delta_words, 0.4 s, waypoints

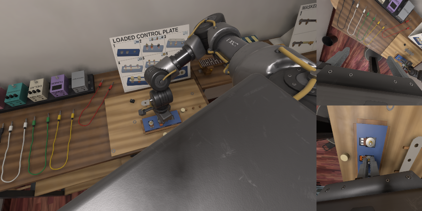R 11 694 317, 0 100 0, -55 0 84, 8. L -519 247 210, 0 100 0, 81 0 58, 110. Head -36 60. Camera 747, 0 87 50, 100 0 0

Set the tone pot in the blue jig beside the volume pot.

R left 2 down 2 away 1 cw 1 close 8 L left 1 near 1
